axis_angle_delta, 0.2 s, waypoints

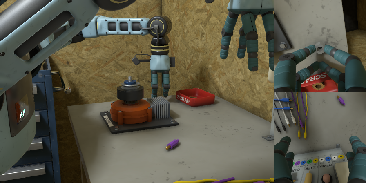R 545 -61 217, 0 0 -100, 0 100 0, 112, tips 19 -66 131, 19 66 131, -19 66 131, -19 -66 131. L 462 382 29, 0 -1 -100, 11 99 -1, 12, tips 19 13 130, 19 -15 131, -19 -6 127, -19 4 126. Base. Camera 279 -624 313, 10 96 -26, 99 -11 -2

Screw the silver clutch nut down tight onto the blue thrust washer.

right position: 0.0 0.0 0.0; rotation: 0.60 -0.80 -0.01 0.1
left position: -0.6 -2.6 4.0; rotation: 0.21 0.00 0.98 2.0; gripper: 0.0; thumb: 0.0 -2.1 -1.0; index: 0.0 3.4 -2.1; middle: 0.0 2.2 -1.3; ring: 0.0 -2.2 -1.4
base: 0.0 0.0 0.0
